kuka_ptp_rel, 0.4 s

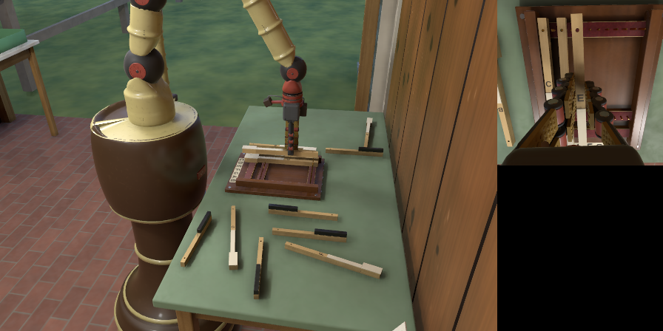R joints -12 12 36 103 0 29 2, 500 101 924, -1 0 -100, 18 -98 0, 12. Torso joints 277. Base. Camera 832 -1145 1640, -31 80 -52, 94 35 -3

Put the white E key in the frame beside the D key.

PTP_REL {A1 0.25, A2 1.80, A3 1.31, A4 -0.65, A5 -0.03, A6 -2.76, A7 0.59}
GRIP(0.0)
